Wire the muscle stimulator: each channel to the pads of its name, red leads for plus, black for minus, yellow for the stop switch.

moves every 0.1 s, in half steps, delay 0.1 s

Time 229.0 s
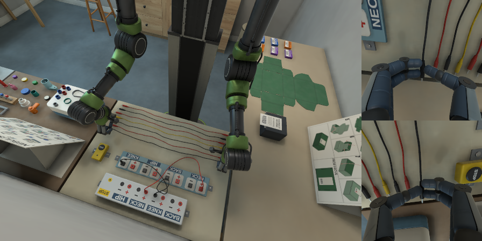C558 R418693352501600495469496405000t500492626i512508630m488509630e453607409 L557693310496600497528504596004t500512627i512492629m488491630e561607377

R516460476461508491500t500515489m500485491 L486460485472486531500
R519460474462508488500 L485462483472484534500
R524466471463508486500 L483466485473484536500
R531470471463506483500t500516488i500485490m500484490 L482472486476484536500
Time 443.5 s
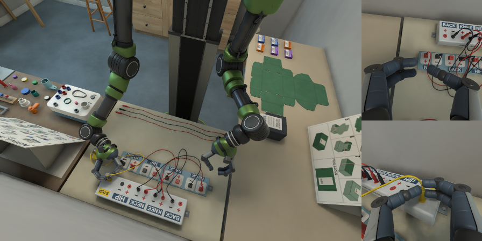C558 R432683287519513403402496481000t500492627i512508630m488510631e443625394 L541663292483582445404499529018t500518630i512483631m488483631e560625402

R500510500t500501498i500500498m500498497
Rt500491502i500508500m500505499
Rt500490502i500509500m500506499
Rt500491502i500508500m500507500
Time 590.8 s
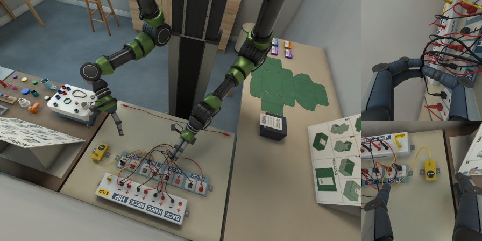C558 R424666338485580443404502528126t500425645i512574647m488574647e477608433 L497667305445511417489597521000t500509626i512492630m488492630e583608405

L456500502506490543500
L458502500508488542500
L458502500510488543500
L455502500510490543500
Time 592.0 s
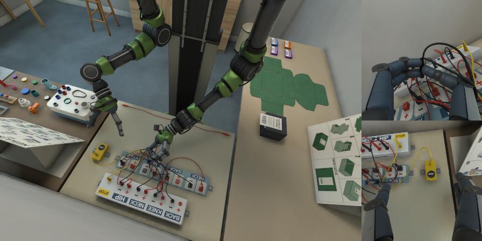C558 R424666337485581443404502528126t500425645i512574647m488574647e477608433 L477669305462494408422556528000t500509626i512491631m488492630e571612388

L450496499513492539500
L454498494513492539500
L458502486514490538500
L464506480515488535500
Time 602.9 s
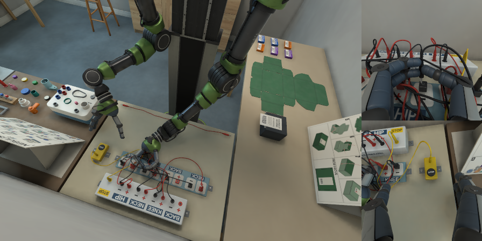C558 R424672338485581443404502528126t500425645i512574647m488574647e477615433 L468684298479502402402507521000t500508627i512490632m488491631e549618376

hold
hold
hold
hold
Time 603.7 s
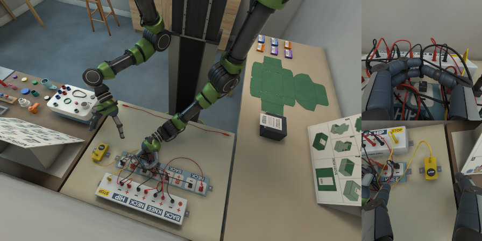C558 R424672338485581443404502528126t500425645i512574647m488574647e477615433 L468684298479502402402507521000t500508627i512490632m488491631e549618376

hold
hold
hold
hold
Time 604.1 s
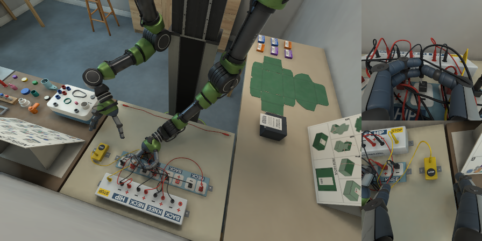C558 R424672338485581443404502528126t500425645i512574647m488574647e477615433 L468684298479502402402507521000t500508627i512490632m488491631e549618376

hold
hold
hold
hold
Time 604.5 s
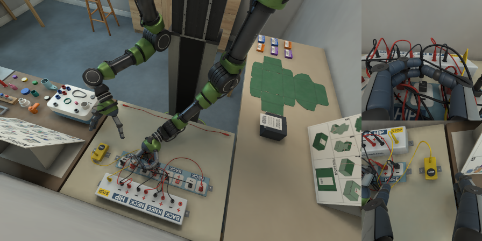C558 R424672338485581443404502528126t500425645i512574647m488574647e477615433 L468684298479502402402507521000t500508627i512490632m488491631e549618376

hold
hold
hold
hold
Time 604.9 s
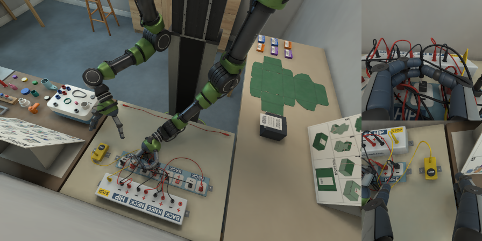C558 R424672338485581443404502528126t500425645i512574647m488574647e477615433 L468684298479502402402507521000t500508627i512490632m488491631e549618376

hold
hold
hold
hold
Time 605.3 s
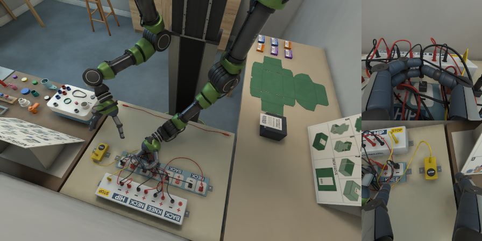C558 R424672338485581443404502528126t500425645i512574647m488574647e477615433 L468684298479502402402507521000t500508627i512490631m488491631e549618376

hold
hold
hold
hold
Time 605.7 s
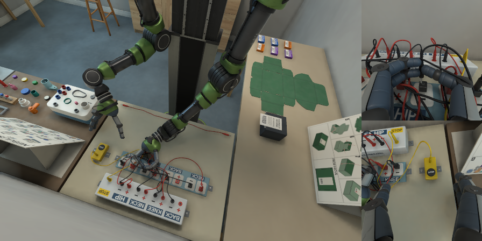C558 R424672338485581443404502528126t500425645i512574647m488574647e477615433 L468684298479502402402507521000t500508627i512490631m488491631e549618376

hold
hold
hold
hold
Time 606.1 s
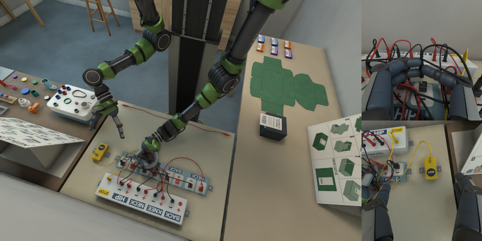C558 R424672338485581443404502528126t500425645i512574647m488574647e477615433 L468684298479502402402507521000t500508627i512490631m488491631e549618376

hold
hold
hold
hold
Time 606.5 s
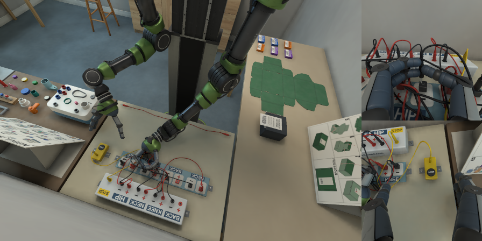C558 R424672338485581443404502528126t500425645i512574647m488574647e477615433 L468684298479502402402507521000t500508627i512490631m488491631e549618376

hold
hold
hold
hold
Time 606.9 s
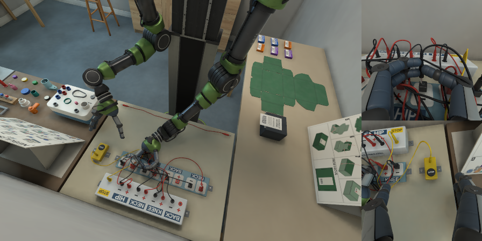C558 R424672338485581443404502528126t500425645i512574647m488574647e477615433 L468684298479502402402507521000t500508627i512490631m488491631e549618376

hold
hold
hold
hold
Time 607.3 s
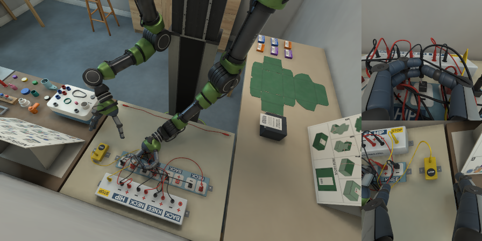C558 R424672338485581443404502528126t500425645i512574647m488574647e477615433 L468684298479502402402507521000t500508627i512490631m488491631e549618376

hold
hold
hold
hold
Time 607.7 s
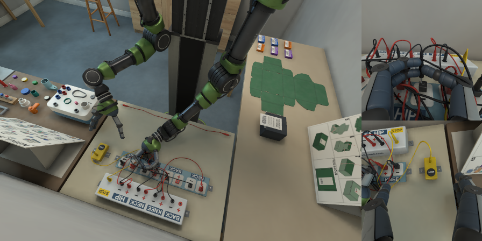C558 R424672338485581443404502528126t500425645i512574647m488574647e477615433 L468684298479502402402507521000t500508627i512490631m488491631e549618376

hold
hold
hold
hold
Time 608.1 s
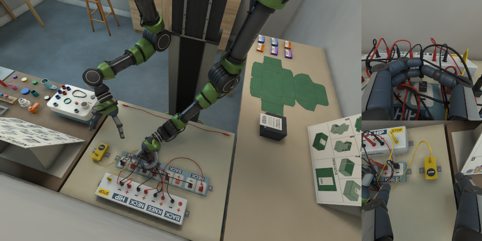C558 R424672338485581443404502528126t500425645i512574647m488574647e477615433 L468684298479502402402507521000t500508627i512491631m488491631e549618376

hold
hold
hold
hold
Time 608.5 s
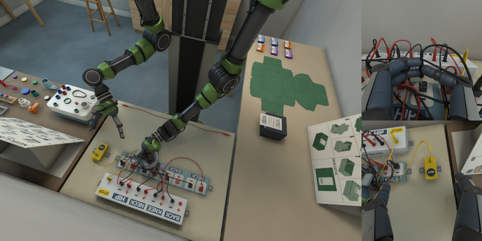C558 R424672338485581443404502528126t500425645i512574647m488574647e477615433 L468684298479502402402507521000t500508627i512491631m488491631e549618376

hold
hold
hold
hold
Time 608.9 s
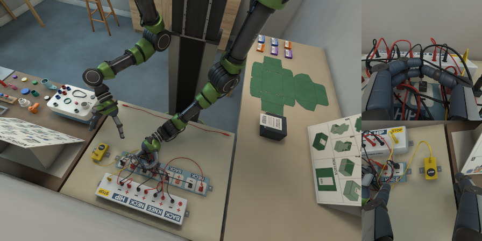C558 R424672338485581443404502528126t500425645i512574647m488574647e477615433 L468684298479502402402507521000t500508627i512491631m488491631e549618376

hold
hold
hold
hold
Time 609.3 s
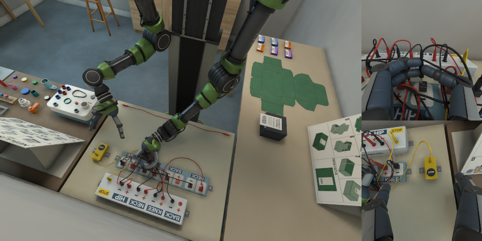C558 R424672338485581443404502528126t500425645i512574647m488574647e477615433 L468684298479502402402507521000t500508627i512491631m488491631e549618376

hold
hold
hold
hold
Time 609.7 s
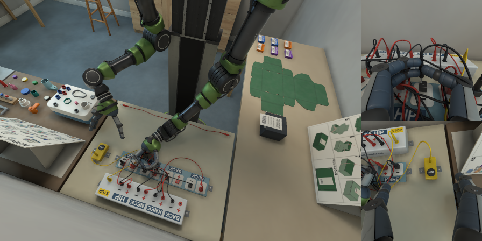C558 R424672338485581443404502528126t500425645i512574647m488574647e477615433 L468684298479502402402507521000t500508627i512491631m488491631e549618376

hold
hold
hold
hold
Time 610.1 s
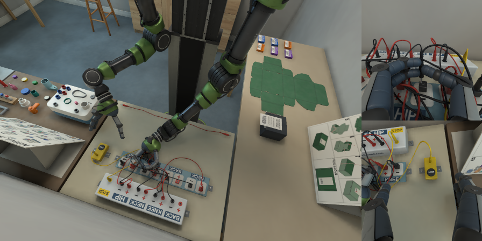C558 R424672338485581443404502528126t500425645i512574647m488574647e477615433 L468684298479502402402507521000t500508627i512491631m488491631e549618376

hold
hold
hold
hold
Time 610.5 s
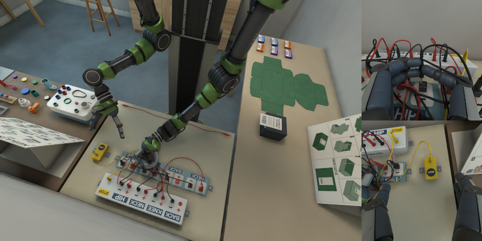C558 R424672338485581443404502528126t500425645i512574647m488574647e477615433 L468684298479502402402507521000t500508627i512491631m488491631e549618376

hold
hold
hold
hold
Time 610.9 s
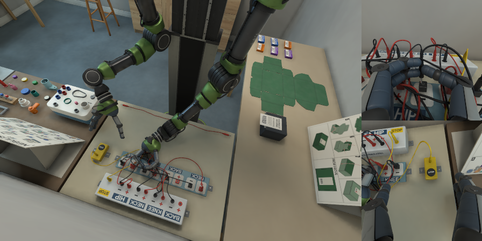C558 R424672338485581443404502528126t500425645i512574647m488574647e477615433 L468684298479502402402507521000t500508627i512491631m488491631e549618376

R499500503
R499506503e503508501 Le508508505
R499514503e503516501 Le515518509
R499520503e501522502 Le521524511
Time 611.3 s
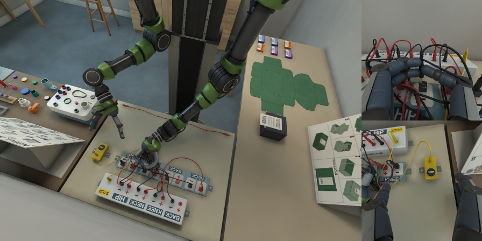C558 R424673338485580443404502528126t500425645i512574647m488574647e477615433 L468684298479502402402507521000t500508627i512491631m488491631e549619376

R499516503e500518500
hold
hold
hold
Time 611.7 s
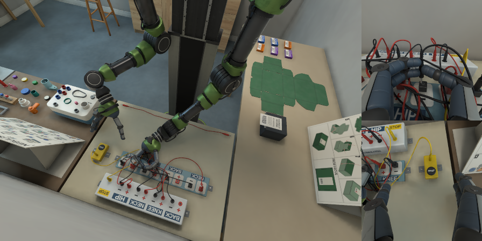C558 R424676338485581443404502528126t500425645i512574647m488574647e477618433 L468684298479502402402507521000t500508627i512491631m488491631e552622378

hold
hold
hold
hold
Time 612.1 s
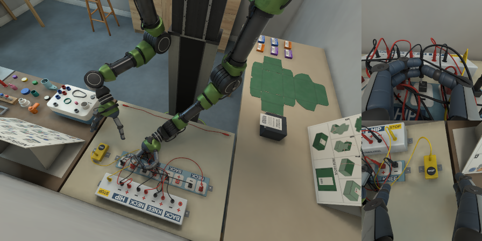C558 R424676338485581443404502528126t500425645i512574647m488574647e477618433 L468684298479502402402507521000t500508627i512491631m488491631e552622378

hold
hold
L490502499487502494500
L487506499478504490500
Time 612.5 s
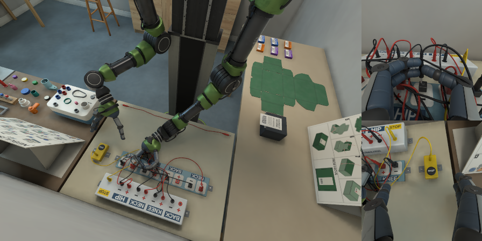C558 R424676338485581443404502528126t500425645i512574647m488574647e477618433 L468684298479502402402507521000t500508627i512491631m488491631e552622378

L486506500479504489500
L488502500
hold
hold
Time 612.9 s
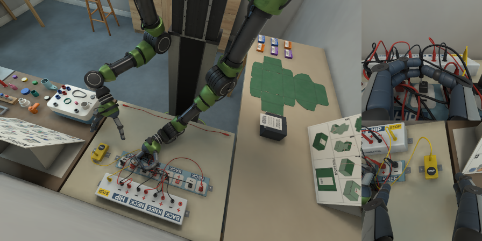C558 R424676338485581443404502528126t500425645i512574647m488574647e477618433 L467685298478493403403513521000t500508627i512490632m488491631e546621374

hold
hold
hold
hold
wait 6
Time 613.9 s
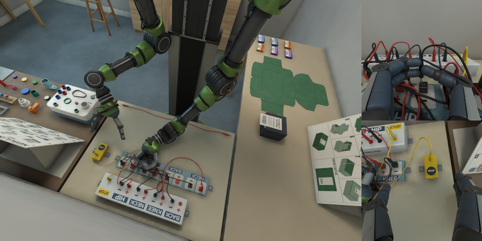C558 R424676338485581443404502528126t500425645i512574647m488574647e477618433 L467685298478493403403513521000t500508627i512490632m488491631e546621374

hold
hold
hold
hold
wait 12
